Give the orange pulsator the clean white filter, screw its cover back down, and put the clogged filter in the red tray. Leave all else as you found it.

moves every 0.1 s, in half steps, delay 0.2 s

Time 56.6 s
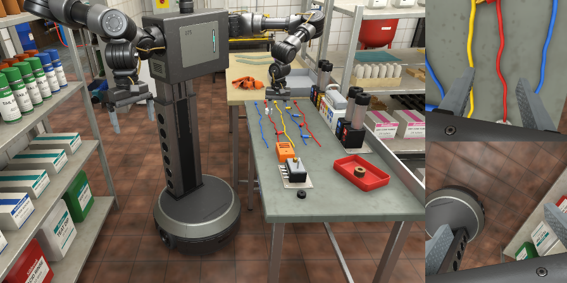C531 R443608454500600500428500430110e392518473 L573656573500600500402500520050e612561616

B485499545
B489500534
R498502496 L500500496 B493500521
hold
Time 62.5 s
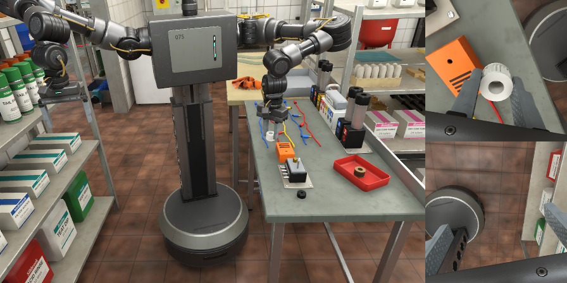C531 R381608463500600500403500476110e345518508 L554649499500600500426500567034e608556513

R498500501
hold
hold
hold
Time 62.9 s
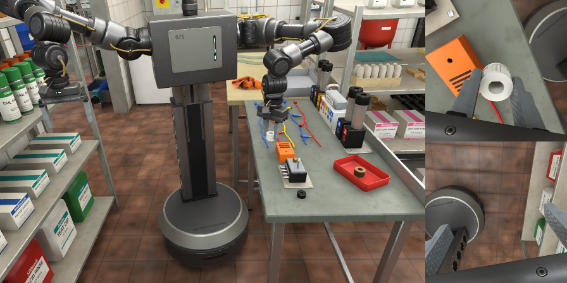C531 R381608463500600500403500476110e345518508 L554649499500600500425500567034e608556513

hold
L511498477500486500500
L522498454500472500500
L528498440500466500500
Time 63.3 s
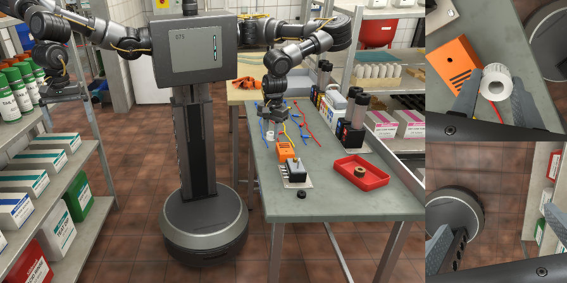C531 R382608463500600500403500476110e345518508 L554649499500600500425500566034e608556513

L528498440500466500500
L527498440500464500500
L527498440500464500500
L526498443499466498500
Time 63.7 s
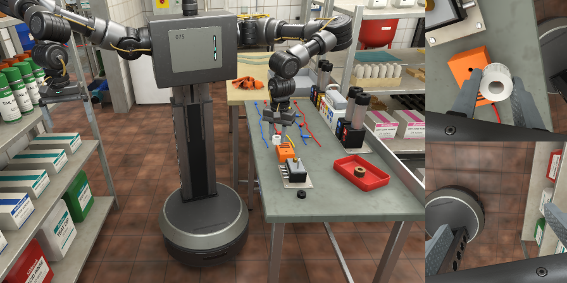C531 R382608463500600500403500476110e345518508 L560648487500600501412499547034e609556514

L528496442497466499500e489496492
L527496440497466499500e488496490
L528498440500466500500e488498488
L526498448500468500500e488500488
